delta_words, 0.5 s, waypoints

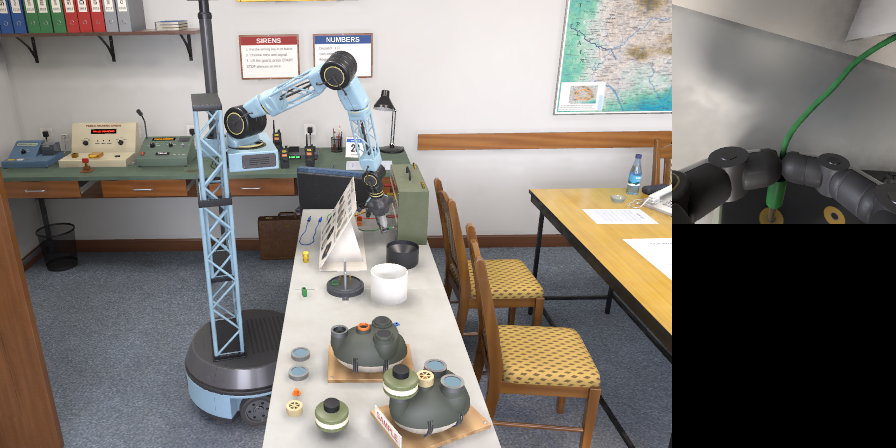R 187 957 2386, 15 95 26, -23 -22 95, 0, tips 0 -14 159, 30 115 165, 0 8 161, -30 115 166. Camera 1024, -1 36 93, 100 2 0

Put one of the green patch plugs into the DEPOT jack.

R right 10 up 4 away 7 tipnear 4 cw 2 tipright 6 open 1t500506496i500501499m500493496r500506495
